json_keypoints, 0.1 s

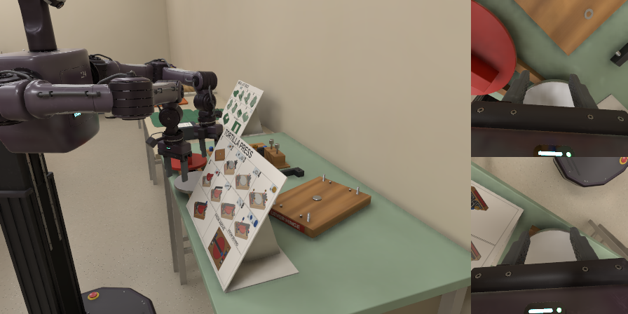R 388 63 916, 0 0 -100, -86 51 0, 60. L 479 264 913, 7 -6 -100, 86 -50 9, 59. Base. Camera 660 -979 1396, -6 93 -37, 100 6 -2
{"right": {"points": [387.9, 63.2, 1035.7, 422.4, 42.8, 915.7, 353.4, 83.9, 915.7]}, "left": {"points": [470.6, 270.7, 1032.2, 513.2, 244.1, 916.2, 444.6, 283.6, 909.1]}, "base": [0.0, 0.0, 0.000]}

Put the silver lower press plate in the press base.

{"right": {"points": [388.1, 62.7, 1035.5, 422.6, 42.3, 915.5, 353.6, 83.4, 915.5]}, "left": {"points": [486.7, 246.2, 1023.6, 522.1, 224.9, 904.1, 453.3, 264.6, 903.1]}, "base": [0.1, 0.2, 0.000]}
